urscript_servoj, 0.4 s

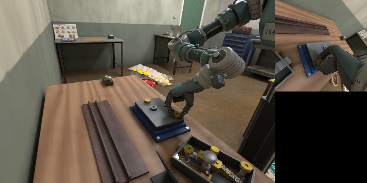R joints 55 15 -87 109 22 -114 117, 439 42 61, 1 1 -100, 83 -56 0, 16, tips 14 31 124, 23 63 125, 6 62 125, -10 43 56, -22 42 50. Torso joints 813. Base. Camera 667 450 361, -17 -88 -45, -98 17 4
servoj([0.9516, 0.2550, -1.5160, 1.8940, 0.3909, -1.9951, 2.0454])
rq_move(211)
set_thumb([0.014, 0.031, 0.124])
set_index([0.023, 0.063, 0.125])
set_middle([0.006, 0.062, 0.125])
set_ring([-0.010, 0.043, 0.056])
set_little([-0.022, 0.042, 0.050])
set_torso([0.813])
set_base([0.000, 0.000, 0.0000])

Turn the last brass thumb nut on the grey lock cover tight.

servoj([0.9894, 0.2451, -1.5499, 1.8766, 0.4446, -2.0004, 2.1068])
rq_move(249)
set_thumb([0.015, 0.034, 0.123])
set_index([0.023, 0.061, 0.125])
set_middle([0.006, 0.060, 0.125])
set_ring([-0.011, 0.043, 0.055])
set_little([-0.021, 0.041, 0.051])
set_base([0.000, 0.000, 0.0002])
